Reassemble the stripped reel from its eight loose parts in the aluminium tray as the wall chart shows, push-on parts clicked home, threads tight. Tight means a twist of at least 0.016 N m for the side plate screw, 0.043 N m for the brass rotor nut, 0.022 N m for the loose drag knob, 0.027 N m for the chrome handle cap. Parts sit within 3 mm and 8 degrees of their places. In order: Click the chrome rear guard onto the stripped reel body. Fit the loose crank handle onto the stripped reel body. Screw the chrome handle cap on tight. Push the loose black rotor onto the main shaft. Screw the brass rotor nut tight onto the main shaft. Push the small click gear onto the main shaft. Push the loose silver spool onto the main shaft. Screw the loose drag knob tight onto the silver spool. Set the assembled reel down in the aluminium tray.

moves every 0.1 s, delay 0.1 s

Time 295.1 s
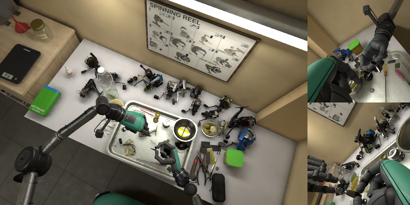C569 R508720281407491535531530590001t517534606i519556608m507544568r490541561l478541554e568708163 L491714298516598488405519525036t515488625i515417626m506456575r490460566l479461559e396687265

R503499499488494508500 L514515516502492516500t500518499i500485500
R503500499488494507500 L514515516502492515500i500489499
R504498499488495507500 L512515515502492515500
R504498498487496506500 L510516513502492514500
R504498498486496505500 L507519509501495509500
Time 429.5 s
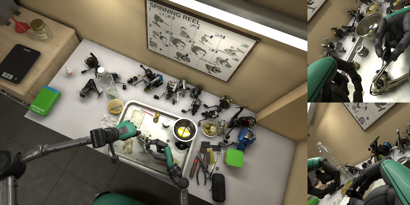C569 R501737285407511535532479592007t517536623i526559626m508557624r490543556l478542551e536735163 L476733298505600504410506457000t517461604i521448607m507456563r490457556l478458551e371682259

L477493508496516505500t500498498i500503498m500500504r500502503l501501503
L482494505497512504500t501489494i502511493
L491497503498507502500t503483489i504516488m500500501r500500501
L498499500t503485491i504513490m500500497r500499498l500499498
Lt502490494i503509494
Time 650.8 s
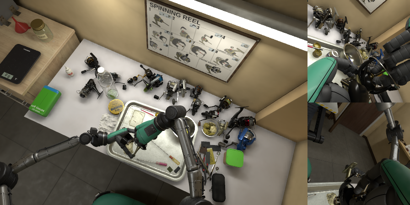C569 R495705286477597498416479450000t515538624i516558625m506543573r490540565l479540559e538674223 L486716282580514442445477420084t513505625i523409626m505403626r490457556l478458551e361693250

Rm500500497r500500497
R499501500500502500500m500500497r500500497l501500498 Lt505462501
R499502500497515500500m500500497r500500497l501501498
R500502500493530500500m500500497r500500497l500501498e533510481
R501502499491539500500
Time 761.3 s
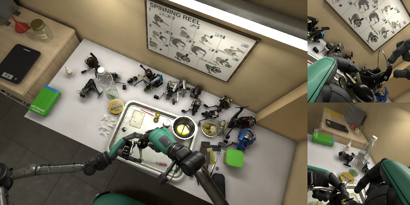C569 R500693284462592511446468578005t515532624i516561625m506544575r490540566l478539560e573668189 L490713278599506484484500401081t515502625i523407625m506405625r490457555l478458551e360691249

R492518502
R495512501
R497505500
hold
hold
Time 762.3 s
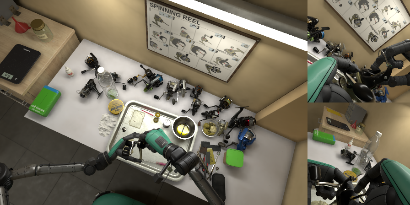C569 R497701285462592511446468578004t515533624i516561625m506544575r490540566l478539560e573670190 L490713278599505484484500401081t515502625i523407625m506405625r490457555l478458551e360691249

Rt500504500i500497500
Rt500499500i500501500
Rt500504499i500497499m500500499r500500499l501500499
Rt500505498i500495498m500500497r500500497l501500497
Rt500506498
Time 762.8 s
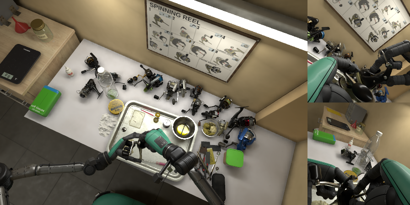C569 R497701285462592511446468578000t515536624i516557624m506544574r490540566l479539559e573670190 L490713278599505484484500401081t515502625i523407625m506405625r490457555l478458551e360691249

Ri500497499m500500497r500500497l500500497
Rm500500497r500500497
Rt501504499i501497499m500500497l500501498
Rt501506499i501496499m500500497r500501498l500501498
Rt501507498i501495498m500500497r500501498l500501498
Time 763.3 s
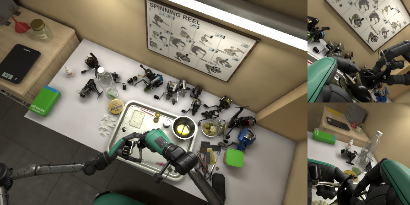C569 R497701285462592511446468578000t515538623i517554624m506544569r491540561l479540555e573670190 L490713278599505484484500401082t515502625i523407625m506405625r490457555l478458551e360691249

Rt501508497i501494498m500500497r499501498l500501498
Rt501509497i501492498m500500497r499501497l500501498
Rt501510496i501492497m500500497l500501498
Rt501510497i501491497m500500497r500501498l500501498
Rt501511496m500501498r500501498
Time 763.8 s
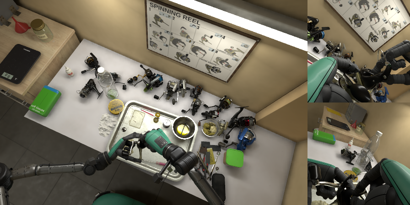C569 R497701285462592511446468578000t515539623i517553624m506544565r490541558l478541552e573670190 L490713278599505484484500401082t515502625i523407625m505405625r490457555l478458551e360691249

hold
Rt502512496r500501499
hold
hold
R498500500499501498500
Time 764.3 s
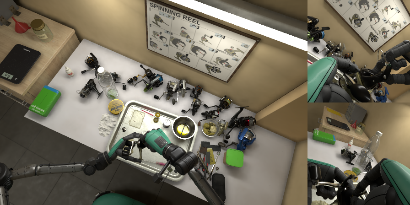C569 R497701285462592511446468578000t515539623i517553624m506545563r490543556l478542551e573670190 L490713278599505484484500401081t515502625i523407625m505405625r490457555l478458551e360691249

R497499500498502495500
R495499501498503494500
R495499501498503494500
R494499501498503493500 Li499525499m501518498
R495498500499503493500e496486507
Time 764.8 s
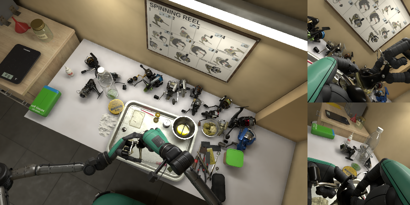C569 R496701285470595510447475581000t514539623i517553624m506545563r490543556l478542551e571666193 L489713279599505485485500401081t515502625i523407625m505405625r490457555l478458551e359691248

Re498489503
R498499500
hold
hold
R499500500500497500500t503509497i501494497
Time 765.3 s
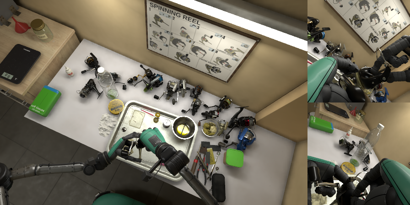C569 R495700285475596510447478582000t514539623i517552624m506545563r490543556l478542551e570663194 L489713279599505485485500401081t516502625i523407625m506405625r490457555l478458551e359691248

R499500500501493499500t501503499i500498499
R499500501502491499500t500499500i500501500
R499500501502492499500t500499500i500502500
R499501500501495500500t500499499i500503500
R499502500t500499499
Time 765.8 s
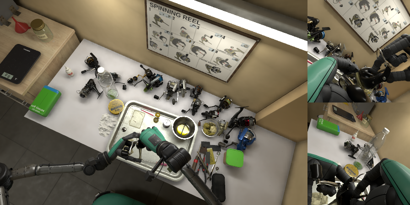C569 R495700286476597509439478576000t514535624i517553624m506545563r490543556l478542551e570665195 L490713279599505485485500401081t516502625i523407625m506405625r490457555l478458551e360691249

R499502500
hold
Rt501501500i499502501
Rt502498501i499503502m500498511r500498510l501497509
Rt502503500i500501501m500498510r500498509l501497508
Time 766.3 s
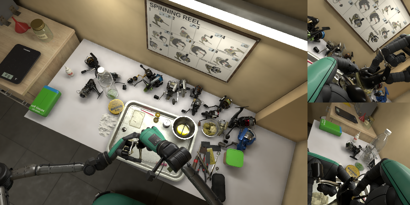C569 R495701286475597509438477575001t514534623i517555624m506545563r490542556l478542551e570666196 L490713278599505484484500401081t515502625i523407625m506405625r490457555l478458551e360691249

Rt502506499i500499499m500499506r500499505l501499505
Rt501508499i500497499m500501499r500500499l500501499
Rt501506499i500497499r500500497l500500498
Rm500500498l500500498
Rm500500498r500501498l500500498
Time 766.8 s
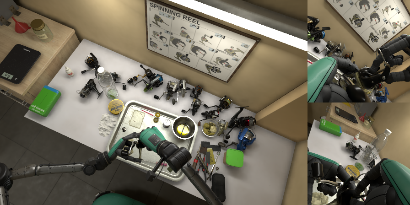C569 R495701286475597509438477575000t515536624i517553624m506544570r490541562l479540557e570666196 L489713279599505485485500401081t515502625i523407625m506405625r490457555l478458551e359691248

hold
hold
hold
hold
hold
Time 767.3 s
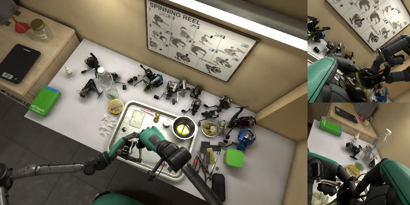C569 R495701286475597509438477575000t515536624i517553624m506544569r490541561l478540555e570665196 L489713279599505485485500401081t515502625i523407625m506405625r490457555l478458551e359691248

hold
hold
R499501500497513501500
R499502499494527502500
R499501499492535503500
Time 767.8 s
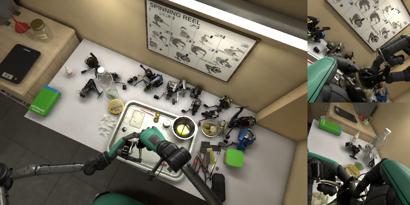C569 R495701286476597509447479582000t514536624i517553624m506544569r490541561l478540555e570663195 L490714279599505485485500401081t515502625i523407625m506405625r490457555l478458551e359691248

R499501499491536504500
R498501500491535503500e493484508
R498501500492535503500
R498501500492535502500
R498501500492535502500t500505498
